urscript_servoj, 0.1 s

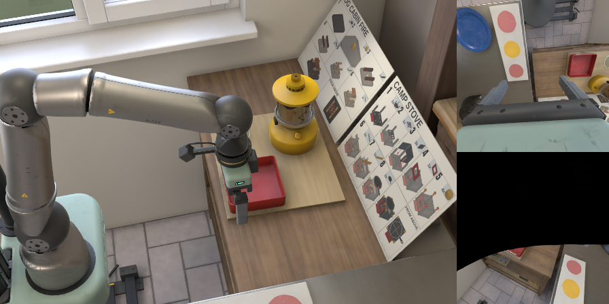R joints 11 5 -2 100 0 75 -13, 456 -94 1226, 0 0 -100, 0 100 0, 110. Torso joints 580. Base. Camera 336 -856 2209, 10 67 -74, 98 -20 -5
servoj([0.1905, 0.0798, -0.0319, 1.7520, 0.0034, 1.3099, -0.2233])
rq_move(0)
set_torso([0.580])
set_base([0.000, 0.000, 0.0000])

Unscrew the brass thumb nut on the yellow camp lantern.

servoj([0.1897, 0.0787, -0.0314, 1.7526, 0.0022, 1.3100, -0.2217])
set_base([0.000, 0.051, 0.0015])
